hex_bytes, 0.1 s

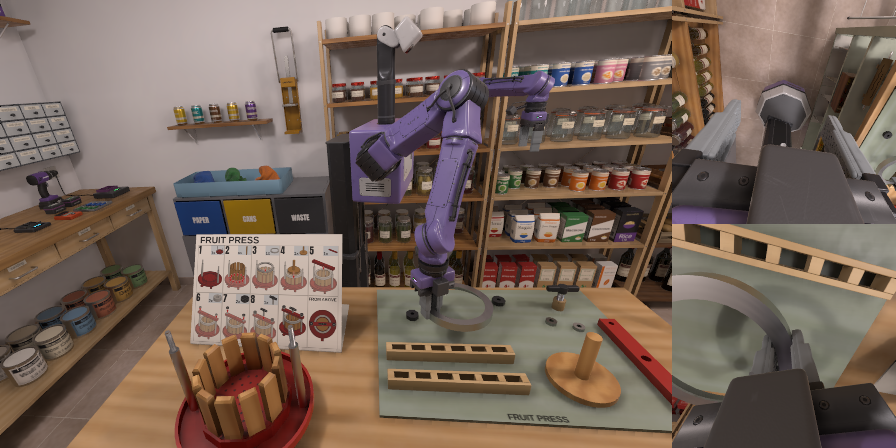R 204 544 651, 0 100 0, -95 0 -30, 19. L 708 257 1207, 0 100 0, -13 0 -99, 94. Base. Camera 625, -3 40 92, 100 7 0

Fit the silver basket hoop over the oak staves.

8368C97658058048F4FFF800800800800800800000800800800
